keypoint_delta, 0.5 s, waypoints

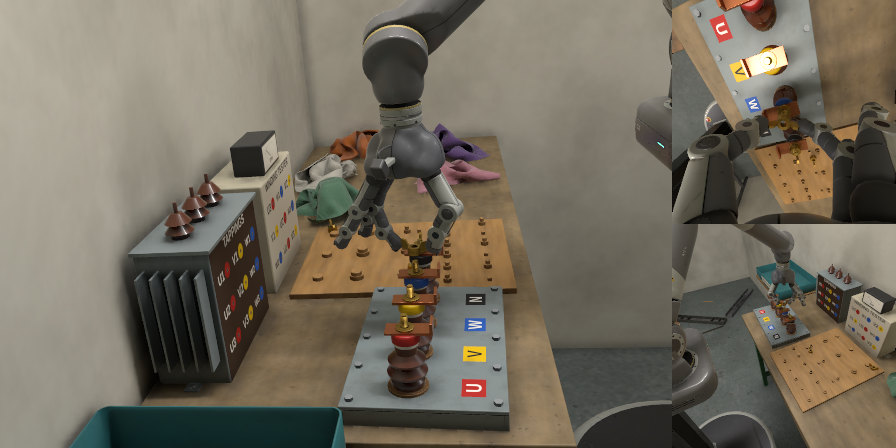R 75 396 958, 2 100 0, -87 2 50, 39, tips 0 -33 175, 30 107 171, 0 29 178, -30 98 176. Camera 573, -4 35 94, 99 10 0

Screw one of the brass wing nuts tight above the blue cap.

R500521500487499507513499493t500512497i500501500m500482495r500500500
